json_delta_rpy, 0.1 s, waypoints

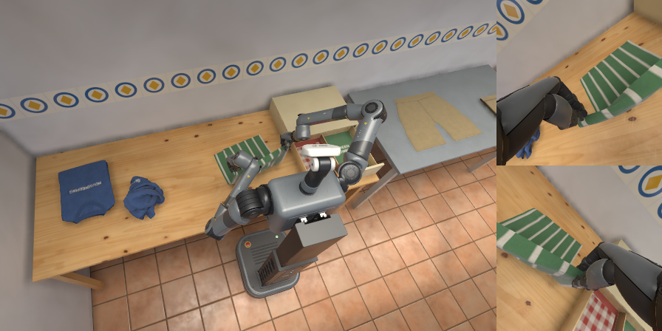R 455 -132 1055, -20 -5 -98, 95 23 -21, 0, tips 16 40 125, 24 55 126, 6 55 127, -13 48 121. L 387 178 1054, -19 -4 -98, -95 -23 20, 0, tips 13 -44 122, 23 -45 123, 6 -52 126, -13 -48 121. Base. Camera -298 420 2379, 45 -20 -87, -28 -96 8

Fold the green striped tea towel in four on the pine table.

{"right": {"position": {"x": -2.1, "y": -0.7, "z": -2.6}, "rotation": {"roll": -0.1, "pitch": 0.2, "yaw": 0.0}, "thumb": {"thumb_x": 6.1, "thumb_y": 41.7, "thumb_z": -21.2}, "index": {"index_x": -2.2, "index_y": -24.6, "index_z": -11.6}, "middle": {"middle_x": 0.0, "middle_y": -16.1, "middle_z": -8.4}, "ring": {"ring_x": -0.5, "ring_y": 0.9, "ring_z": -0.1}}, "left": {"position": {"x": -2.3, "y": 0.6, "z": -1.9}, "rotation": {"roll": -0.1, "pitch": 0.3, "yaw": 0.0}, "thumb": {"thumb_x": 8.2, "thumb_y": -31.7, "thumb_z": -17.4}, "index": {"index_x": -1.7, "index_y": 18.0, "index_z": -10.6}, "middle": {"middle_x": 0.0, "middle_y": 13.9, "middle_z": -7.6}, "ring": {"ring_x": -0.5, "ring_y": -0.4, "ring_z": 0.0}}}
